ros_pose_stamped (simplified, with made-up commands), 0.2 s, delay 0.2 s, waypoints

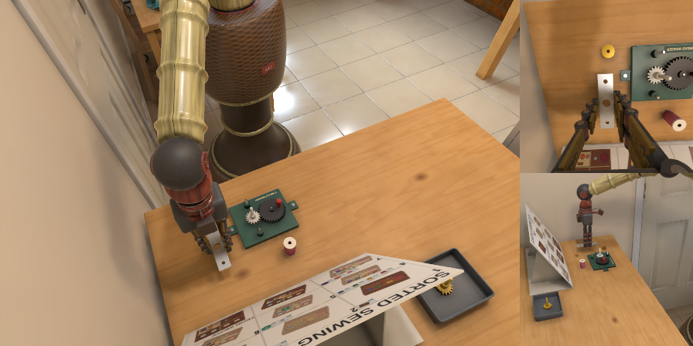R 677 -530 59, 1 0 -100, 28 96 0, 27. Camera 1016 -604 714, -52 32 -79, 62 78 -9
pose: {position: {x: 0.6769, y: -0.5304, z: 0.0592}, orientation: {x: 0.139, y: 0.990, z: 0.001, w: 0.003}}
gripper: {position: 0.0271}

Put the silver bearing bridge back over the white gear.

pose: {position: {x: 0.6624, y: -0.4680, z: 0.1092}, orientation: {x: 0.134, y: 0.991, z: 0.003, w: -0.001}}
gripper: {position: 0.0209}
